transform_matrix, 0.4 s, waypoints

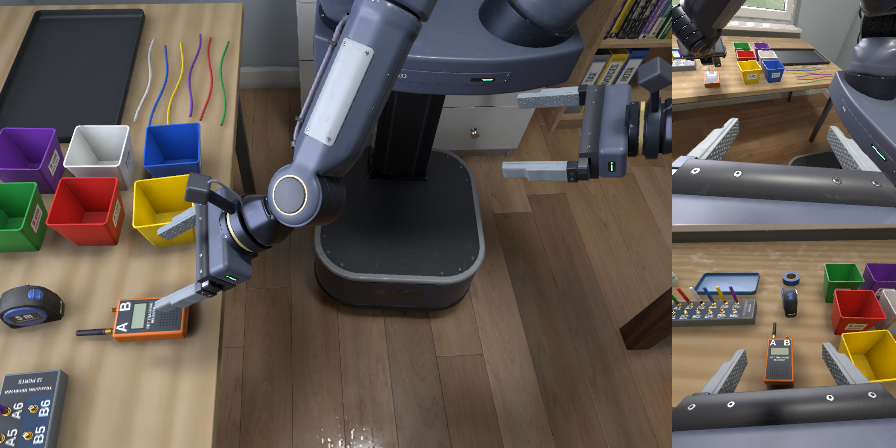R 566 -392 141, 12 -81 -58, -98 -17 5, 93. L 409 52 244, -29 -87 -41, -96 29 5, 110. Camera 882 -180 733, -55 0 -83, -3 100 2
right matrix: 0.139 -0.984 0.116 0.566 -0.565 -0.175 -0.806 -0.392 0.813 0.046 -0.580 0.141; gripper: 0.093
left matrix: -0.073 -0.956 -0.286 0.409 -0.408 0.290 -0.866 0.052 0.910 0.054 -0.411 0.244; gripper: 0.110

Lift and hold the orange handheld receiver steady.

right matrix: 0.053 -0.994 0.094 0.584 -0.499 -0.108 -0.860 -0.400 0.865 -0.001 -0.502 0.077; gripper: 0.088
left matrix: -0.073 -0.956 -0.286 0.410 -0.408 0.290 -0.866 0.052 0.910 0.054 -0.411 0.244
